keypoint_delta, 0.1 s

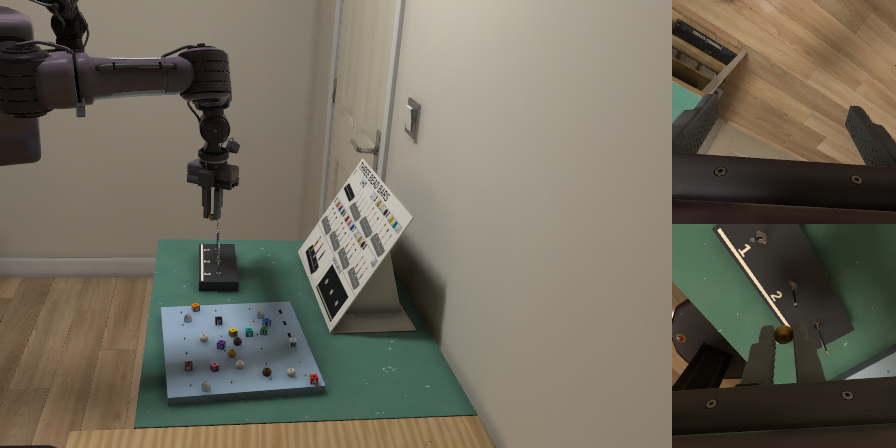R -240 610 1588, 0 100 0, 95 0 -31, 15. L -644 445 1843, 0 100 0, -61 0 79, 110. Base. Camera 764, 3 36 93, 100 -8 0

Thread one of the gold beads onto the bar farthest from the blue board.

R502495547515500496487500505 L500500500500499500500500500 B500500500
